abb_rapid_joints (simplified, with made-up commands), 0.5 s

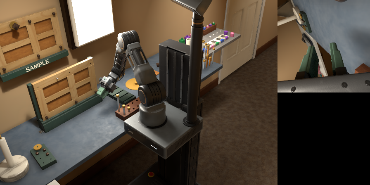R joints 107 44 107 57 73 -59, 93 -406 934, 86 6 -51, -51 2 -86, 25. Torso joints 542. Base. Camera 960 883 1964, -56 -61 -56, -71 70 -5
MoveAbsJ [107.1,43.9,107.3,57.3,72.8,-58.8], v10, fine, tool0;
g_MoveTo 25.5;
Set_torso [542.4];
Set_base [0.0,0.0,0.0];

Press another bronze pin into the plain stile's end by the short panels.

MoveAbsJ [109.0,51.4,97.8,58.3,73.5,-59.8], v150, fine, tool0;
